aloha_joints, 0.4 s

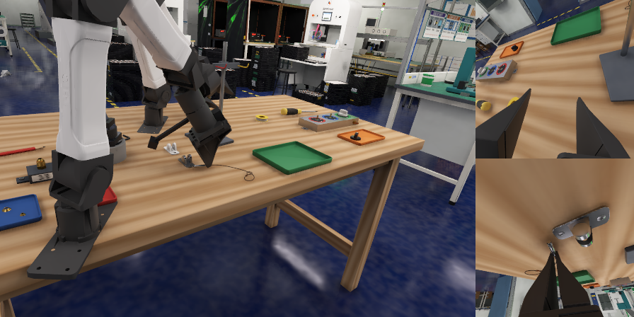R joints 60 7 124 25 111 38, 263 -23 15, 50 15 -86, -29 96 0, 5. L joints -53 -19 153 30 32 68, 297 339 100, 77 -39 -51, -64 -51 -57, 75. Camera 284 -741 353, 7 91 -41, 100 -4 9
[-0.927, -0.333, 2.667, 0.518, 0.556, 1.179, 1.00, 1.039, 0.118, 2.170, 0.438, 1.930, 0.670, 0.06]

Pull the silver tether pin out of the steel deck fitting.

[-0.927, -0.333, 2.667, 0.518, 0.556, 1.179, 1.00, 1.039, 0.118, 2.170, 0.438, 1.930, 0.670, 0.00]
